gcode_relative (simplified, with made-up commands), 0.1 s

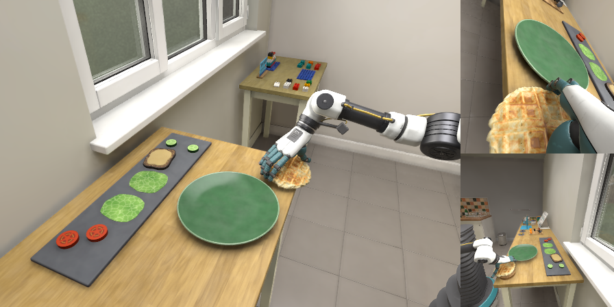R 490 -408 15, 1 2 -100, 69 72 2, 96, tips 15 -36 106, 21 130 107, 4 131 108, -13 131 104, -31 125 83. Base. Camera 534 338 582, 15 -81 -57, -98 -20 2

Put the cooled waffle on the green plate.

G91 G1 X-0.3 Y0.4 Z-0.8
